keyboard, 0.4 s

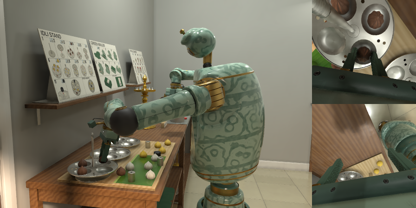R 113 254 1678, -9 98 -15, 89 1 -46, 110. L -220 376 1085, -24 97 -10, -38 1 93, 34. Base. Camera 448, 0 14 99, 100 -1 0

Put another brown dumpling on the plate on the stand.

L> f9 z11
